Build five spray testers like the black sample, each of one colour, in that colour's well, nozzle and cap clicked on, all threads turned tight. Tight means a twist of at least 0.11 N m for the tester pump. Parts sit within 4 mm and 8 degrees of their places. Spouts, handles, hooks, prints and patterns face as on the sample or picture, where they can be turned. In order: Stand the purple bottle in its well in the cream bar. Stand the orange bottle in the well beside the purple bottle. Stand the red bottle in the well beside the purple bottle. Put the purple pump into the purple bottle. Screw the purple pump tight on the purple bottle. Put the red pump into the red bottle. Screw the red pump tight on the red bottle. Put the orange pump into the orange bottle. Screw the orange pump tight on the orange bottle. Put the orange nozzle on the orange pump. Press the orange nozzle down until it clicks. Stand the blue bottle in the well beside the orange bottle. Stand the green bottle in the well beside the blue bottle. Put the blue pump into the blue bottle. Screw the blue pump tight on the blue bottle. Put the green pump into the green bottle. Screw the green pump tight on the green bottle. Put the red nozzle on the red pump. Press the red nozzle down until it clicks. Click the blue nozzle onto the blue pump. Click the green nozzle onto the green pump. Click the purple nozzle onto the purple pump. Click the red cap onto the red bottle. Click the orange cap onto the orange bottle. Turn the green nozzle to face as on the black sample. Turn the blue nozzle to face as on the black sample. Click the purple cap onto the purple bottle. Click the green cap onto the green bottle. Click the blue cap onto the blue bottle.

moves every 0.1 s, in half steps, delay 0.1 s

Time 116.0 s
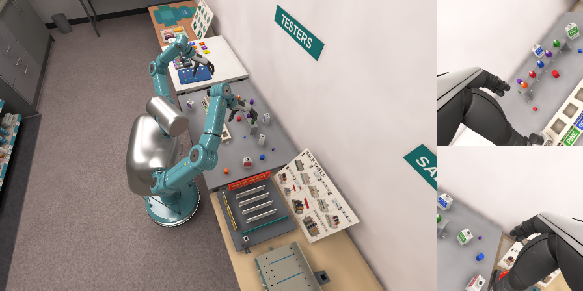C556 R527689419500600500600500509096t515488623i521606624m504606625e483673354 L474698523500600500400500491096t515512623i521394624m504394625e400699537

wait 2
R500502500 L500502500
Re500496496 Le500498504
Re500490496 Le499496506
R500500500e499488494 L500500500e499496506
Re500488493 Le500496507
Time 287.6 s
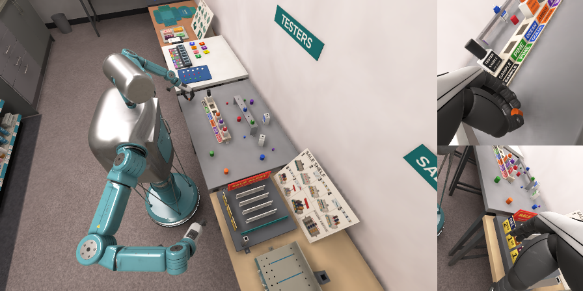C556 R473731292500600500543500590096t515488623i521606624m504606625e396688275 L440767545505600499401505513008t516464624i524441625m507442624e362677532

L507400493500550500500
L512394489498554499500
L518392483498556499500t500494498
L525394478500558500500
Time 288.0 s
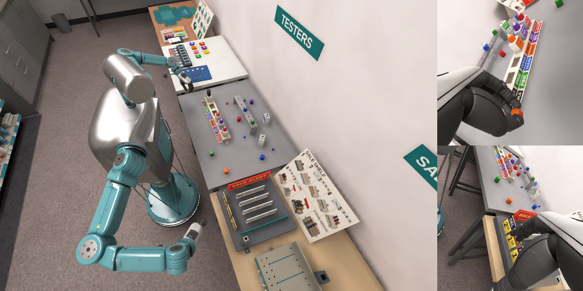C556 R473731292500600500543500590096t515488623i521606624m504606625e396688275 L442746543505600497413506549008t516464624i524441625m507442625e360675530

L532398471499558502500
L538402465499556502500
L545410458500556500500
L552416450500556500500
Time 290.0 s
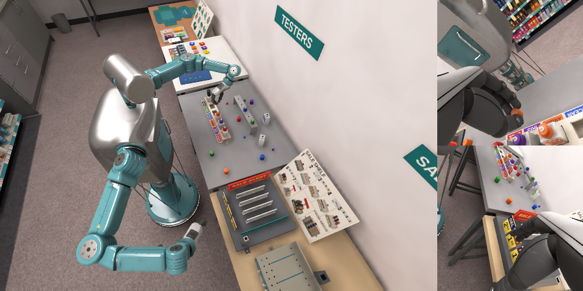C556 R473731292500600500543500590096t515488623i521606624m504606625e396688275 L496728491495600496583506556008t516464623i524442625m507442625e454678521

L500564500501532498500e518516478
L502544501501522498500
L500524500501512498500
L500508500
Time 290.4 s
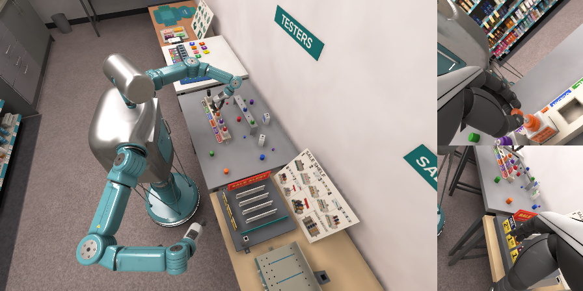C556 R473731292500600500543500590096t515488623i521606624m504606625e396688275 L496743491494600498594506532008t516464623i524442625m507442625e459682516

hold
hold
L501504498
L501508498499500502500
L500508500
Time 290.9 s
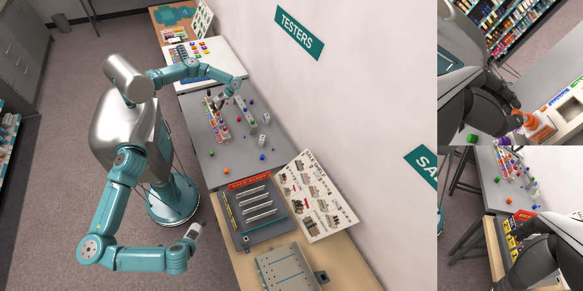C556 R473731292500600500543500590096t515488623i521606624m504606625e396688275 L496744491495600498595505532008t516464623i524442625m507442625e459682515

L500506500
L500506500
hold
hold
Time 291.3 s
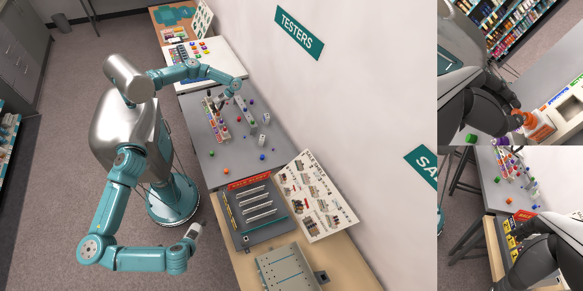C556 R473731292500600500543500590096t515488623i521606624m504606625e396688275 L496745491494600498595506532008t516464623i524442625m507442625e459683515

hold
L500500500
L500502500
hold
hold
Lt501494499m500502500
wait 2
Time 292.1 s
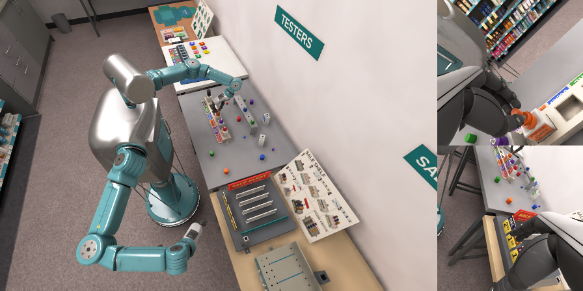C556 R473731292500600500543500590096t515488623i521606624m504606625e396688275 L496745491494600498595506532008t516464623i524442625m507442625e459684515

hold
Lt501495498i499503499
Lt500499500i500501500m500501500
Lt500501500i500499500m500499500
Lt500501500i500499500m500498500
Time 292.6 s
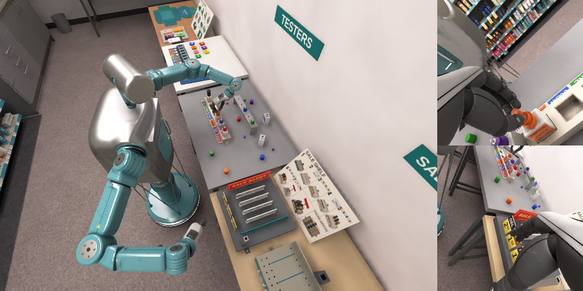C556 R473731292500600500543500590096t515488623i521606624m504606625e396688275 L496745491494600498595506532008t516465624i524441625m507441625e459684515

Lt500502500i500498500m500497500
Lt500502500i500497500m500497500
Lt500505500i500494500m500494500
Lt500505500i500495500
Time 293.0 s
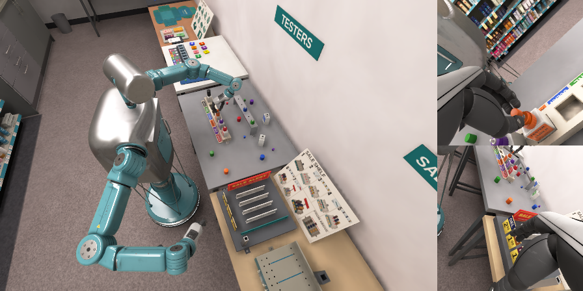C556 R473731292500600500543500590096t515488623i521606624m504606625e396688275 L496745491494600498595506532013t516467624i524439625m507438625e459684515

hold
Lt500503500
hold
hold
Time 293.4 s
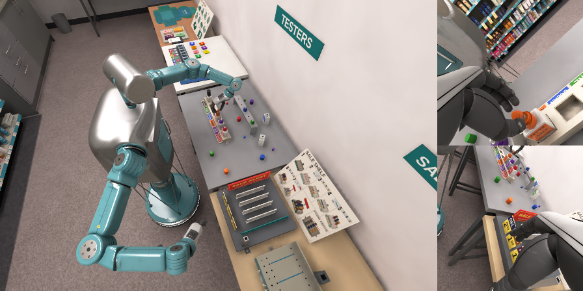C556 R473731292500600500543500590096t515488623i521606624m504606625e396688275 L496746491494600498595506532022t516471624i524435625m507434625e459684515

hold
hold
hold
Li499502500m499502500
